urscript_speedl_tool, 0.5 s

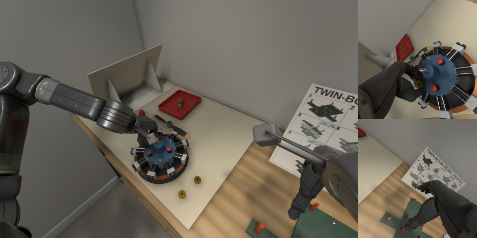R 215 324 137, 0 100 0, 67 0 74, 96, tips 15 -12 123, 21 106 124, 4 106 125, -13 107 122, -28 104 102. L -156 458 381, -23 97 2, -52 -10 -85, 20, tips 17 -29 124, 24 -64 125, 6 -64 125, -10 -42 57, -22 -42 52. Base. Camera 1398, -5 68 73, 100 8 0

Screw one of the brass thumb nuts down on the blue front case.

speedl(in_tool([-0.002, 0.001, 0.001, 0.00, 0.00, 0.00]), a=5) # right
rq_move(0) # right
set_thumb([0.000, 0.000, 0.000]) # right
set_index([0.000, 0.000, 0.000]) # right
set_middle([0.000, 0.000, 0.000]) # right
set_ring([0.000, 0.000, 0.000]) # right
set_little([0.000, 0.000, 0.000]) # right
speedl(in_tool([0.000, -0.003, 0.000, -0.41, 0.21, -1.97]), a=5) # left
rq_move(206) # left
set_thumb([-0.002, -0.004, 0.000]) # left
set_index([0.000, 0.000, 0.000]) # left
set_middle([0.000, 0.001, 0.000]) # left
set_ring([0.000, 0.003, 0.019]) # left
set_little([0.001, 0.006, 0.016]) # left
set_base([0.000, 0.000, 0.000])
